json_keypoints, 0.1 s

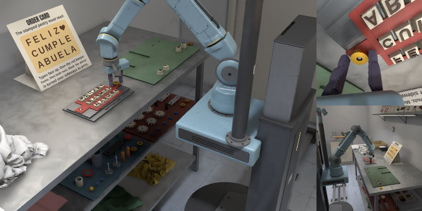R 516 165 888, -2 1 -100, 37 93 1, 35. Base. Camera -457 1304 1739, 46 -70 -55, -84 -54 -1
{"arm": {"points": [517.6, 163.1, 1008.4, 505.5, 139.3, 888.3, 526.0, 190.4, 888.7]}, "base": [0.0, 0.0, 0.000]}

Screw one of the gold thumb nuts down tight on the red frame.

{"arm": {"points": [510.2, 165.2, 1008.5, 510.5, 138.4, 888.3, 505.1, 193.2, 888.7]}}
